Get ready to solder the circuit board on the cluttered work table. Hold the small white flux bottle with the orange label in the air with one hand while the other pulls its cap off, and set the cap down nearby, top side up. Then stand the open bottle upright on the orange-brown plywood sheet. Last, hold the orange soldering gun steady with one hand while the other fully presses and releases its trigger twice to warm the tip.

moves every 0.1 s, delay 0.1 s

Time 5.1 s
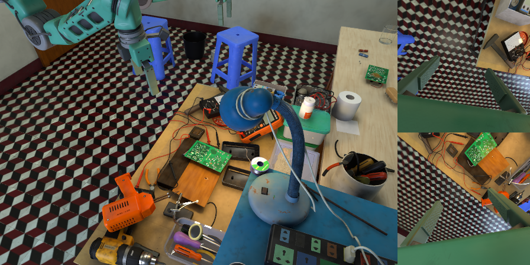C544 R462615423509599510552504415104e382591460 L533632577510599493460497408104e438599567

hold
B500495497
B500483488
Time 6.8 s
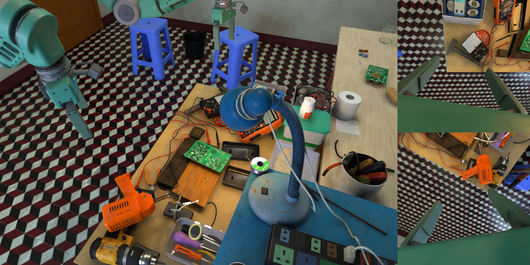C544 R429615380511599508535504406104e358591433 L528632519508599491443497418104e433599527

R503502501497500499460 L503500499501499497468
R506503500493501497460 L507500496503497493500
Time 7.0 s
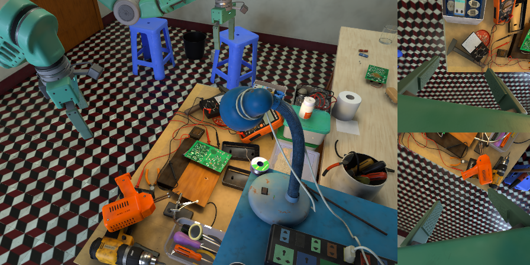C544 R429615381511599508535504406104e358591433 L528632519508599491443497418104e433599527

R512505501488503493460 L512499493505494488500
R516506501485506490500 L516498492506491483500
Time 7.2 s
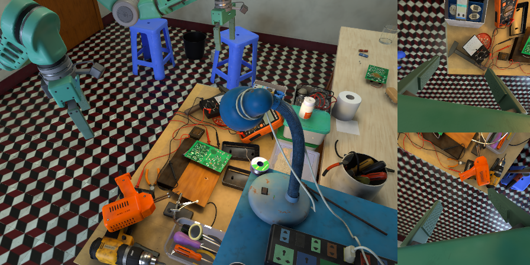C544 R431615381513599502534497406104e357594433 L529632518514599494445502416104e432600527

R519508502483508487500 L519497490505488478500
R520508502483510484460 L520497488504487475500
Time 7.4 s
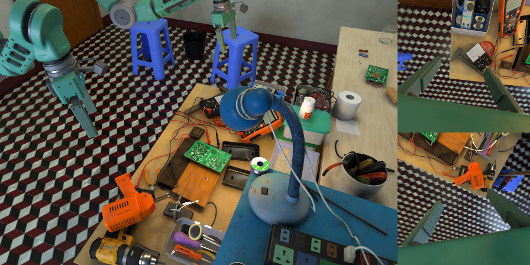C544 R435617381521597490529484406097e355601433 L533632516526596499452512413092e429603527

R519508502483511482465 L520496488502487474500
R520507502484512480500 L521496488500487474500
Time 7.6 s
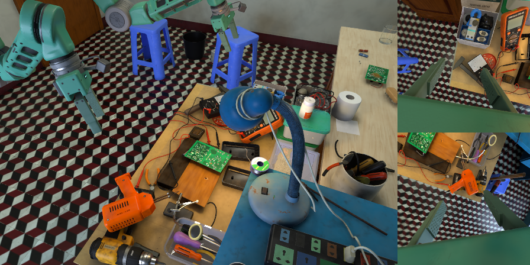C544 R438618381530593477520470407080e351608435 L537631514542591505463522410075e424606527

R519507502485511479500 L521495488497488473500
R519506502487510477500e448489503 L521494487495489472500
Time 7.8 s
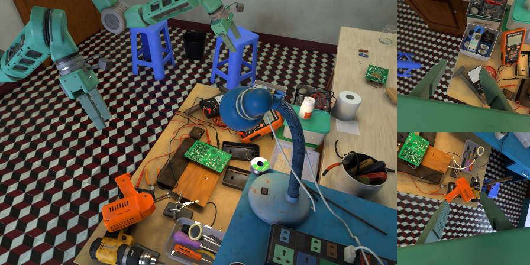C544 R442619382540585465508458409062e343611437 L541630512556582509475527407072e420608529

R518505502488509475500 L519493487493490472500
R517504502489508474500 L518493488492492472500
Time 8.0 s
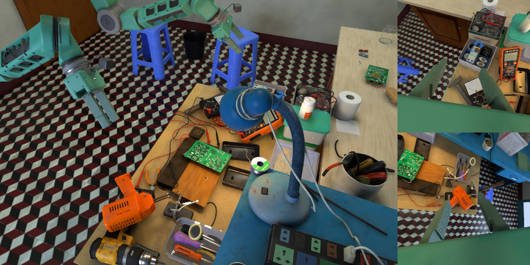C544 R446620382550574455495450413058e334610437 L545629509570570511487528405072e415610531

R517504503489506474500 L518492487492494472500
R517504503490503473500 L519492487492497471500
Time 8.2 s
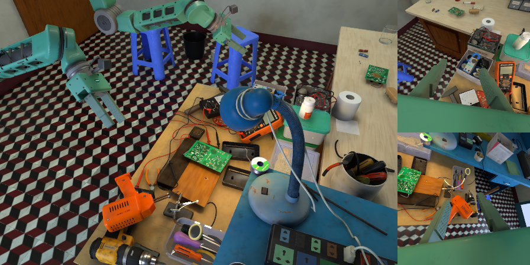C544 R450621383559561447482446418058e325607436 L548628507581557512497524403072e412611533

R516503504490500473500 L518491486491500472500
R515502504491497474500 L517491487492502473500
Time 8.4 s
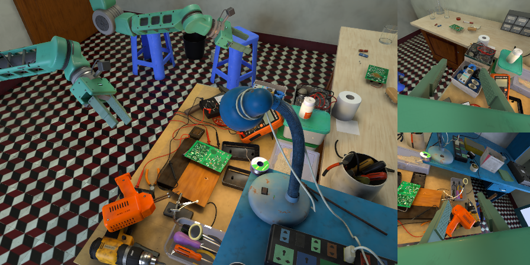C544 R453621383567546442471445422058e318604434 L552626504591541511503519402072e409612534

R514502506491494477500 L516490486493505475500
R513501505492492480500 L514491486495507478500
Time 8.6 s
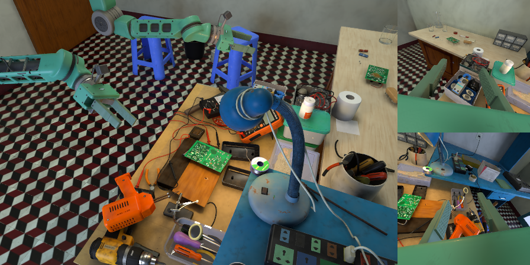C544 R456622384575530442463446424058e315603433 L555624502597525508505513401072e408614535

R510502505494492485500 L511494489497507483500
R507502504496493490500 L508496492499506488500
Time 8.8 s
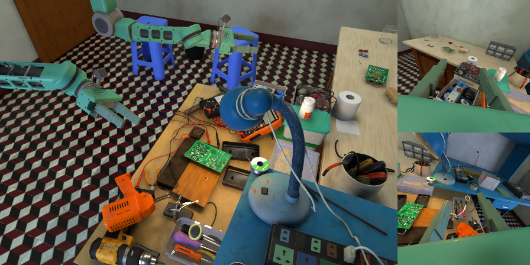C544 R458622385581518445461447425058e313602434 L558623499599511502501510400072e408615535

R505500503 L505497496
L502498498500502498500
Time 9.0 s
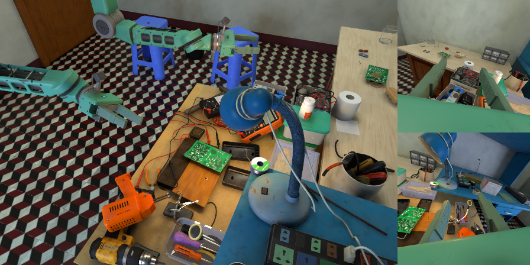C544 R459623386584512448461447425058e313603436 L559622497600504498498510400072e408616534

hold
hold
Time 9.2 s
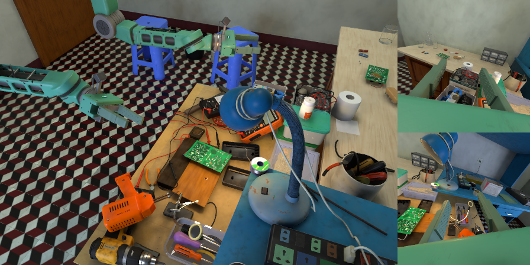C544 R460623386585511448461447425058e313603436 L560622497600504497497510400072e409616534

hold
hold
hold
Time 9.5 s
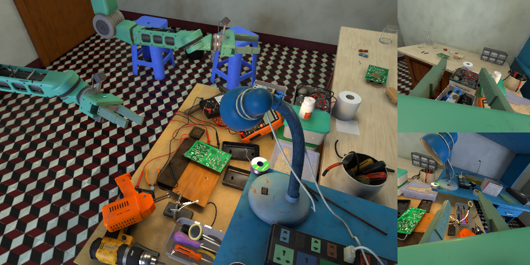C544 R460623386585511448461447425058e314603436 L560622497600504497497510400072e409616534

L500500501
hold
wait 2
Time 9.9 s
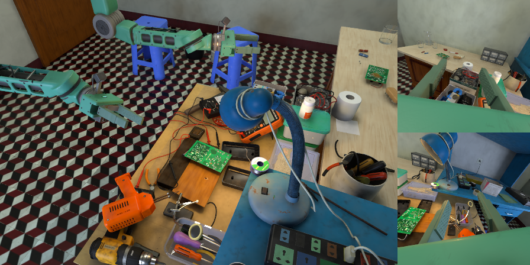C544 R459623386585511448461447425058e314603436 L559622497600504497497510400072e408616534

R501499502500498499497 L501497495500503498496
R503498505500497498500 L501493488499507497500
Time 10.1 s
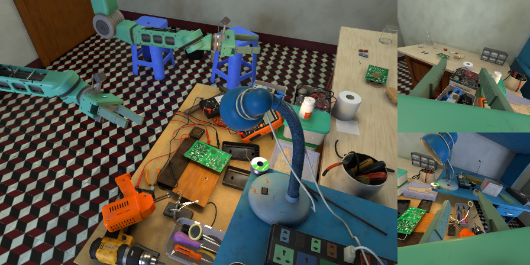C544 R460622386585511448461447425058e314603436 L560622497600504497497510401072e408616534

R505497507500495498500 L499489478499512495500
R506496509500495498500 L497485471499517494500
